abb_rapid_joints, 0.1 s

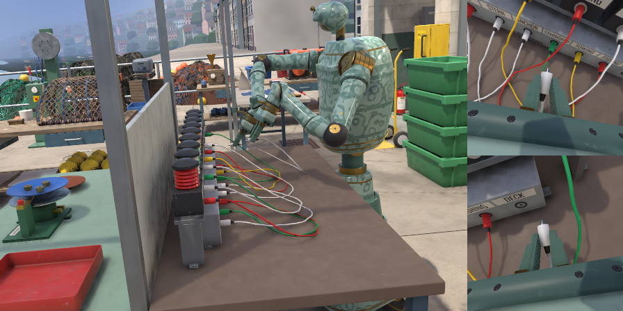R joints 100 13 -127 98 -151 69 -89, 534 -63 114, 57 -2 -82, -4 -100 0, 16. L joints 31 36 -28 127 70 -130 97, 477 249 201, 56 9 -82, 17 -98 1, 16. Torso joints 387. Base. Camera 616 1999 593, -3 -97 -25, -100 5 -7
T_ROB_R: MoveAbsJ [99.5,12.7,-126.9,97.8,-150.7,68.8,-89.1], vmax, fine, tool0;
T_ROB_R: g_MoveTo 15.9;
T_ROB_L: MoveAbsJ [31.4,35.9,-28.1,127.4,70.0,-130.2,96.9], vmax, fine, tool0;
T_ROB_L: g_MoveTo 15.8;
Set_torso [387.1];
Set_base [0.0,0.0,0.0];

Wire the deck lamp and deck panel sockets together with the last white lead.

T_ROB_R: MoveAbsJ [94.5,11.6,-127.4,89.8,-151.3,63.1,-90.7], vmax, fine, tool0;
T_ROB_R: g_MoveTo 0.2;
T_ROB_L: MoveAbsJ [36.9,28.9,-33.3,120.8,66.3,-128.9,94.4], vmax, fine, tool0;
T_ROB_L: g_MoveTo 0.2;
Set_base [-0.1,0.1,0.0];
